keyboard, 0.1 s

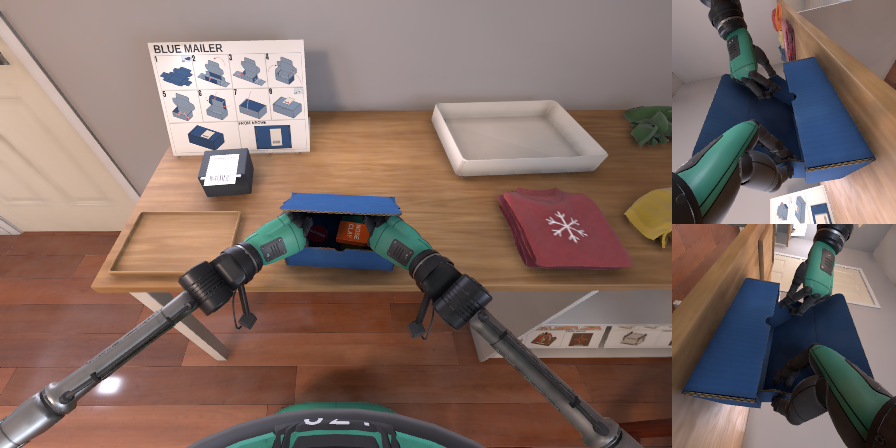R 106 472 365, 14 44 89, -93 -24 26, 15, tips 15 28 124, 24 54 126, 6 61 122, -10 42 57, -22 41 51. L -90 478 375, -1 42 91, -97 21 -10, 0, tips 14 -38 124, 27 -49 125, 6 -53 121, -10 -43 56, -22 -42 51. Base. Head 0 49. Camera 585, 0 79 62, 100 0 0

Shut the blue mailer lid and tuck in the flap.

R> f1 z29 thumb 0 -3 0 ring 1 -1 0
